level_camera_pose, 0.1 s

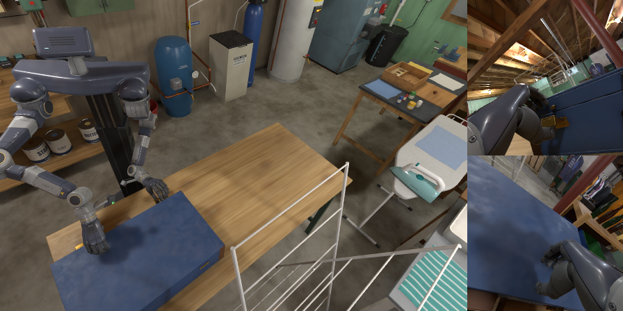R -458 1079 444, 1 100 -2, 47 -2 -88, 39, tips 11 16 125, 21 71 125, 4 70 126, -12 71 121, -28 73 109. L -285 1128 705, 56 51 -65, -51 83 21, 44, tips 15 -17 124, 21 -76 126, 4 -77 125, -12 -77 122, -27 -79 109. Base. Camera 1235, 6 73 68, 100 -9 0
R386770361501600498547498412039t500500500i500500500m500500500r500500500l500500500 L429782426556551435449583521044t500500500i500500500m500500500r500500500l500500500 B500500500

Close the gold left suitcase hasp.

R385773361501600497547497412037t501503500 L429780426557553437450583525041t501497500i500500499r500500499
